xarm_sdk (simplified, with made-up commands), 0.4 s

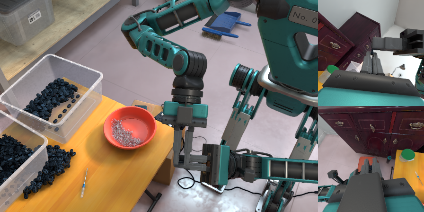R 492 -154 351, 70 32 -63, 38 -92 -4, 12. L 478 -161 313, 60 -68 42, -76 -34 55, 7. Camera 833 -17 954, -56 -32 -76, -51 86 1
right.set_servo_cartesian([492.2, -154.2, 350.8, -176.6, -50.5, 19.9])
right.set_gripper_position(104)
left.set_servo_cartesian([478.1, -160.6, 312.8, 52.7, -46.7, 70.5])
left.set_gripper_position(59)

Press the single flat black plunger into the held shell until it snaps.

right.set_servo_cartesian([487.4, -154.0, 349.8, -181.2, -56.7, 25.6])
right.set_gripper_position(3)
left.set_servo_cartesian([478.1, -160.9, 313.6, 52.5, -46.7, 70.6])
left.set_gripper_position(0)
